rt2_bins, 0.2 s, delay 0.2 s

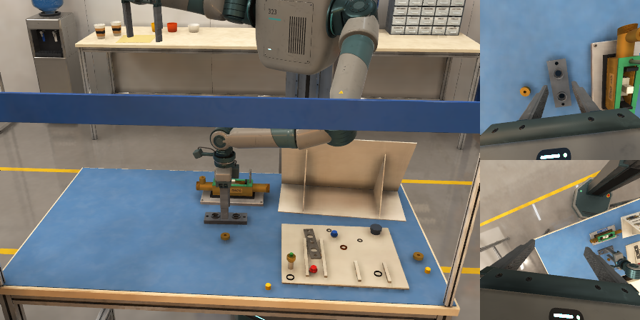R 384 -436 519, 0 0 -100, 0 100 0, 128. L 548 20 43, 0 0 -100, -86 -51 0, 62. Base. Camera 1619 788 889, -74 -49 -45, -55 83 0

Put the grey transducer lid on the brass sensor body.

0 128 128 128 128 128 128 0 128 128 119 128 128 128 132 128 128 128
